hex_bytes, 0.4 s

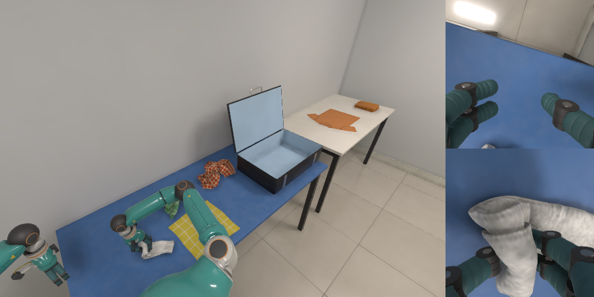R -388 984 591, 24 97 10, 91 -26 33, 8, tips 0 -16 146, 12 10 148, -12 9 148. L -611 808 390, 0 100 1, -81 0 58, 40, tips 0 29 146, 12 -28 146, -12 -28 146. Base. Camera 1011, -1 56 83, 100 1 0

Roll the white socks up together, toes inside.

7FF7F8824800800800FFF8008FE73B800735779800736776800800800800800800ADB800800800800800800800800800800800800
